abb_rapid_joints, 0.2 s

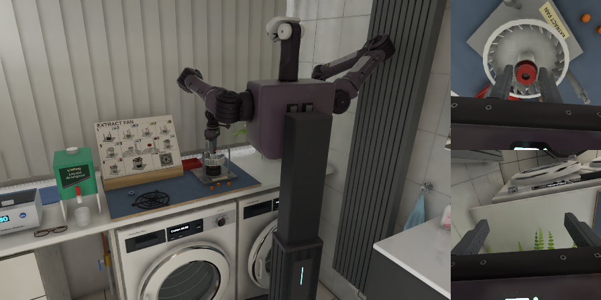R joints -5 132 3 129 -58 29 135, 366 -342 315, 0 0 -100, -9 100 0, 110. L joints 106 21 -131 79 -58 22 -156, 567 163 167, 0 0 -100, -82 57 0, 37. Torso joints 902. Base. Camera -956 533 739, 90 -26 -34, -28 -96 0
T_ROB_R: MoveAbsJ [-5.3,132.2,2.9,128.6,-58.1,29.4,134.9], vmax, fine, tool0;
T_ROB_R: g_MoveTo 110.0;
T_ROB_L: MoveAbsJ [106.5,20.7,-131.3,78.6,-57.7,21.5,-156.1], vmax, fine, tool0;
T_ROB_L: g_MoveTo 36.8;
Set_torso [902.0];
Set_base [0.0,0.0,0.0];

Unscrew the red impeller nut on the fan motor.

T_ROB_L: MoveAbsJ [106.5,20.7,-131.3,78.6,-57.7,21.5,-156.2], vmax, fine, tool0;
T_ROB_L: g_MoveTo 0.0;
Set_base [0.2,-0.1,0.0];
